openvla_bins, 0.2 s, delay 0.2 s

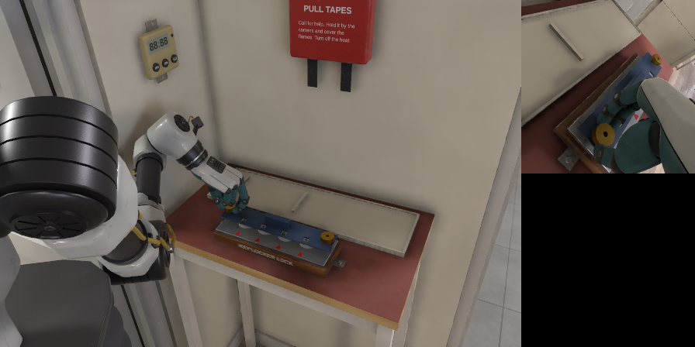R -73 75 984, 6 83 55, 97 7 -22, 20, tips 13 29 124, 24 64 125, 6 63 125, -10 41 57, -22 41 52. Base. Camera 1525, -6 -84 -54

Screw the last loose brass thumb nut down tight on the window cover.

127 129 128 129 128 129 13 128 128 128 128 128 128 128 128 128 128 128 128 128 128 128 128 128 128
